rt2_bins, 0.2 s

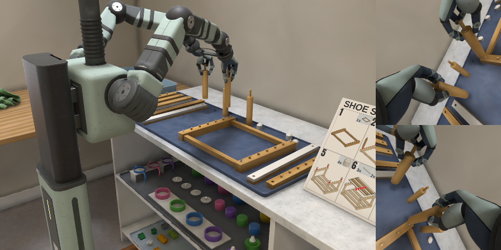R 626 7 204, 0 1 -100, 94 35 0, 19, tips 12 24 104, 20 55 105, 5 55 105, -8 36 47. L 626 156 204, -1 1 -100, -94 35 1, 18, tips 12 -24 104, 20 -54 105, 5 -55 105, -8 -36 47. Base. Camera -424 -1143 634, 55 75 -38, 80 -60 -2

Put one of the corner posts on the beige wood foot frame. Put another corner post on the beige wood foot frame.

0 128 130 128 128 128 128 244 128 128 128 128 128 128 128 128 128 128 128 128 128 129 128 128 128 128 245 128 128 128 128 128 128 128 128 128 128 128 128 128 124 128
